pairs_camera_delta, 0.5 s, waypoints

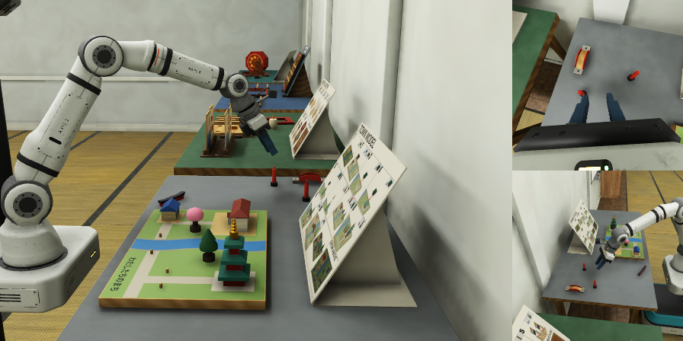R 44 -64 1538, 48 79 38, 30 26 -92, 33. Base. Camera 495, 0 -96 -28

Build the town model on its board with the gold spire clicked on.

position x=+15 y=+19 z=+64 rotation rx=+0.1 ry=-4.3 rz=-1.3
